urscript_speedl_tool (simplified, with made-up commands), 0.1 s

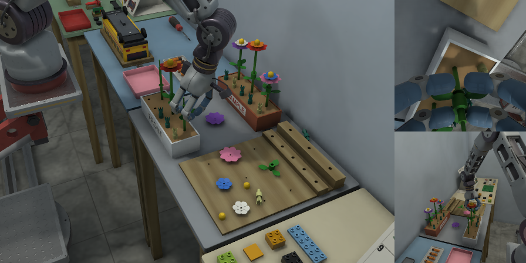R -25 618 815, -27 96 5, -57 -12 -81, 7, tips 18 -12 131, 18 11 130, -18 13 131, -18 -13 131. Base. Camera 734, 0 64 77, 100 0 0

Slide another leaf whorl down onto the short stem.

speedl(in_tool([0.000, 0.000, 0.000, 0.00, 0.00, 0.00]), a=5)
rq_move(241)
set_thumb([0.000, 0.000, 0.000])
set_index([0.000, 0.000, 0.000])
set_middle([0.000, 0.000, 0.000])
set_ring([0.000, 0.000, 0.000])
set_base([0.000, 0.000, 0.00])
